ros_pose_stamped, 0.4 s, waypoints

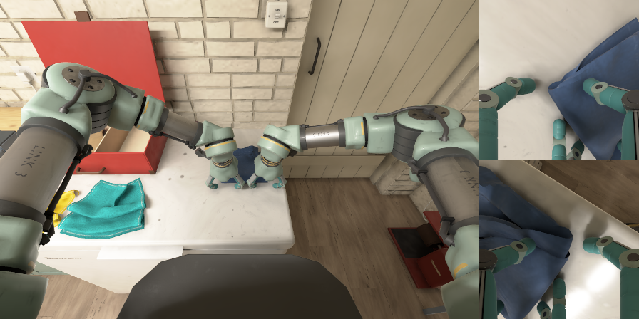R 530 -87 20, 22 2 -97, -98 0 -22, 67, tips 0 -41 147, 36 20 146, -36 21 146. L 527 46 19, 22 -1 -97, 97 0 22, 66, tips 0 41 146, 36 -20 146, -35 -20 146. Base. Head 0 48. Camera 104 0 602, 67 0 -75, 0 -100 0
right_pose: {position: {x: 0.5297, y: -0.0866, z: 0.0201}, orientation: {x: -0.703, y: 0.702, z: -0.072, w: 0.086}}
right_gripper: {position: 0.0667}
right_thumb: {thumb_x: 0.0000, thumb_y: -0.0414, thumb_z: 0.1468}
right_index: {index_x: 0.0362, index_y: 0.0202, index_z: 0.1462}
right_middle: {middle_x: -0.0358, middle_y: 0.0205, middle_z: 0.1464}
left_pose: {position: {x: 0.5272, y: 0.0463, z: 0.0195}, orientation: {x: 0.704, y: 0.701, z: 0.074, w: 0.084}}
left_gripper: {position: 0.0662}
left_thumb: {thumb_x: 0.0000, thumb_y: 0.0414, thumb_z: 0.1464}
left_index: {index_x: 0.0359, index_y: -0.0201, index_z: 0.1458}
left_middle: {middle_x: -0.0354, middle_y: -0.0202, middle_z: 0.1461}
base: {forward: 0.0000, left: 0.0000, turn_left: 0.000}
head: {pan: 0.001, tilt: 0.839}

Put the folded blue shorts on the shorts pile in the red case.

right_pose: {position: {x: 0.5338, y: -0.0856, z: 0.0162}, orientation: {x: -0.703, y: 0.702, z: -0.070, w: 0.089}}
right_gripper: {position: 0.0051}
right_thumb: {thumb_x: 0.0000, thumb_y: -0.0151, thumb_z: 0.1398}
right_index: {index_x: 0.0068, index_y: 0.0044, index_z: 0.1359}
right_middle: {middle_x: -0.0065, middle_y: 0.0035, middle_z: 0.1353}
left_pose: {position: {x: 0.5318, y: 0.0457, z: 0.0161}, orientation: {x: 0.704, y: 0.701, z: 0.072, w: 0.087}}
left_gripper: {position: 0.0012}
left_thumb: {thumb_x: 0.0000, thumb_y: 0.0134, thumb_z: 0.1385}
left_index: {index_x: 0.0038, index_y: -0.0022, index_z: 0.1340}
left_middle: {middle_x: -0.0032, middle_y: -0.0022, middle_z: 0.1342}
base: {forward: 0.0000, left: -0.0001, turn_left: 0.000}
